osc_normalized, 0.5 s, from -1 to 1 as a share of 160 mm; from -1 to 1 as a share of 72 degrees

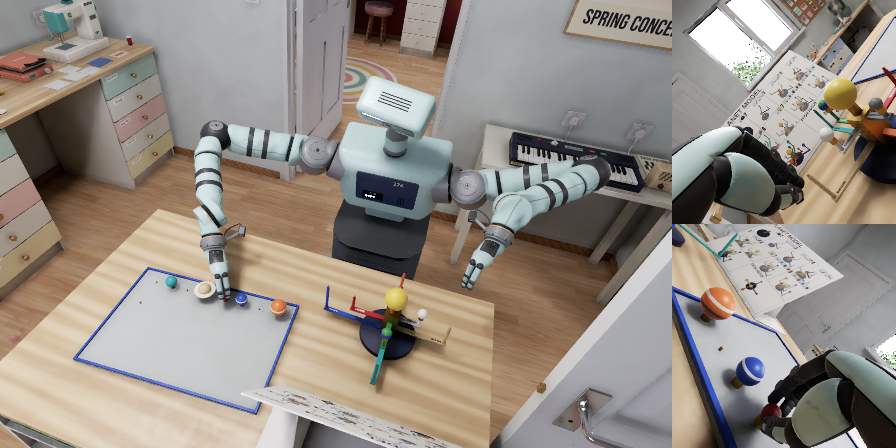R 584 -322 35, 29 18 -94, 81 48 34, 10, tips 13 28 104, 20 51 105, 5 50 105. L 469 254 172, 33 -10 -94, -90 28 -34, 0, tips 13 -35 104, 20 -42 105, 5 -41 105. Base. Camera 1153 86 888, -72 -17 -67, -28 96 7

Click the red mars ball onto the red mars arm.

[-0.047, 0.308, 0.447, 0.000, 0.002, -0.044, 1.00, 0.005, 0.022, -0.005, 0.000, -0.014, -0.004, 0.001, -0.009, -0.001, 0.000, 0.000, 0.000, 0.000, 0.000, 0.000, 0.99, 0.000, 0.000, 0.000, 0.000, 0.000, 0.000, 0.000, 0.000, 0.000, 0.000, 0.000, 0.000]
